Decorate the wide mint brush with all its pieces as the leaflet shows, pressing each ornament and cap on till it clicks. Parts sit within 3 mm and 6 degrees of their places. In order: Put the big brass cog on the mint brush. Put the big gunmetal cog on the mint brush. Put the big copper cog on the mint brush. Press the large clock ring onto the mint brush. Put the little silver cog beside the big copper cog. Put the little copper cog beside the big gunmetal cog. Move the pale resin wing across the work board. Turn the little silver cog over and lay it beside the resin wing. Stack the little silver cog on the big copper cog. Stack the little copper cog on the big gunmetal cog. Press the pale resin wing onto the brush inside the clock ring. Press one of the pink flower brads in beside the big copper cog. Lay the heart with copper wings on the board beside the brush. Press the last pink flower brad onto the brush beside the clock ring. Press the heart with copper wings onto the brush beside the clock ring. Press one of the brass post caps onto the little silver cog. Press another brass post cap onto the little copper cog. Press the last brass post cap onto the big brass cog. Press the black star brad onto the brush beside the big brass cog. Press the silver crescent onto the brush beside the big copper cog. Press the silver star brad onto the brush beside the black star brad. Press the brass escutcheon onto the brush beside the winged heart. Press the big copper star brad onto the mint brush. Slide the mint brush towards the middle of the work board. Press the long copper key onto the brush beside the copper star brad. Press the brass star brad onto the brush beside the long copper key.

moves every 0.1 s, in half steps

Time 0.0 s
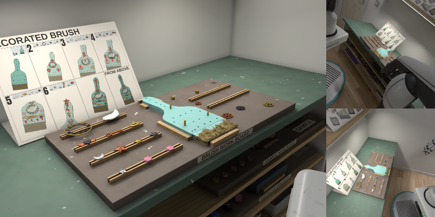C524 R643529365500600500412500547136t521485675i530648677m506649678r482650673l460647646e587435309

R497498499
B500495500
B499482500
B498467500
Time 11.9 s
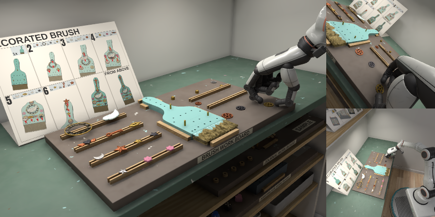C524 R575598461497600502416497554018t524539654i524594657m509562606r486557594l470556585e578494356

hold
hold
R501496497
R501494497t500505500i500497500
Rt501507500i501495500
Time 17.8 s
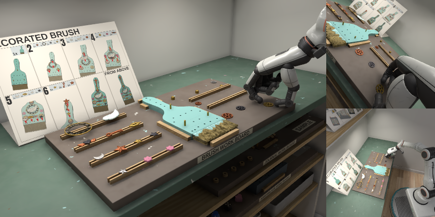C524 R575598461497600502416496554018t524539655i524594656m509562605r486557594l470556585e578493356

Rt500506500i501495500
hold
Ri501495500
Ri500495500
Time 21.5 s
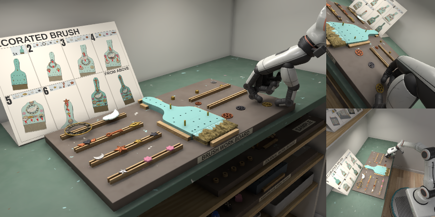C524 R575597461497600502416496554018t524539654i524595656m509561605r486557594l469556583e578493356

R500474500l501499501
R502466503
R503468505
R503486505
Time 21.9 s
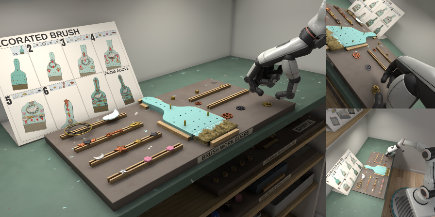C524 R575591462497600502416496554018t524539654i524595656m509561605r486557594l470555584e578492355

R502504503
hold
hold
hold
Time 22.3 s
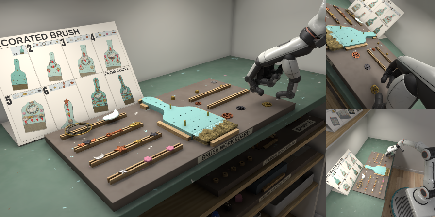C524 R576592463497600502416496554018t524539654i524595656m509561605r486557594l470555584e578493356

R498506497
R494514495
R491518494
R491516494
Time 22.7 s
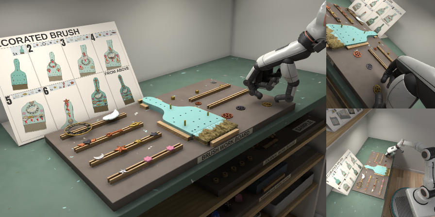C524 R575595462497600502416496554018t524539654i524595656m509561605r486557594l470555584e578493356

R495514496502500499500
R498512497
R501508497
R501506497
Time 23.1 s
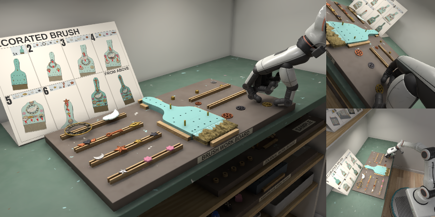C524 R574598462497600503416496554018t524539654i524595656m509561605r486557594l470555584e578493356

hold
hold
hold
R499496498
R497494499t500502500i500498500
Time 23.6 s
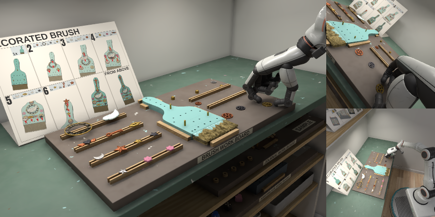C524 R574598461497600503416496554018t524539654i524595656m509561605r486557594l470555584e578493356

Rt501504500i501496500
R500496500
Rt500503500i500496500
Rt500502500i500496500
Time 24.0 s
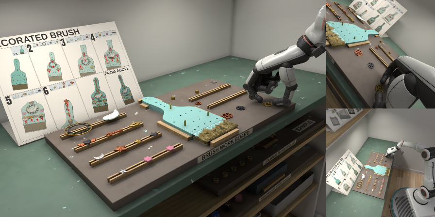C524 R574597462497600503416496554012t525543654i525591657m509561605r486557594l470555584e578493356

Ri500496500
Rt500502500i501495500
Rt500503500i501495500
Rt500503500i501495500
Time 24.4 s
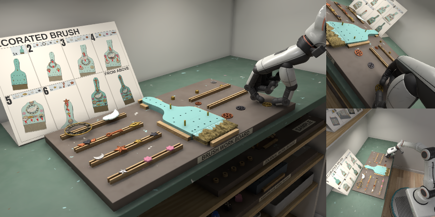C524 R574597462497600503416496554006t525546655i526586657m509561605r486557594l470555584e578493356

Rt500503500i500495500
Rt500503500i500495500
Rt500503500i500495500
Rt500504500i501495500
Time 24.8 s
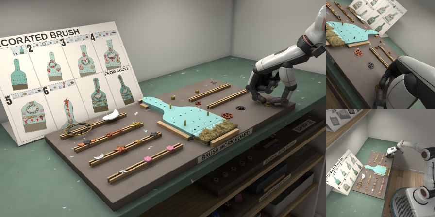C524 R574597462497600503416496554000t525549655i526580657m509561605r486557594l470555584e578493356

Rt500504500i501495500
Rt500504500i501495500
Rt500504500
Rt500501499i500498499
Rt501505497i501494496m500500497r500500497l500501498
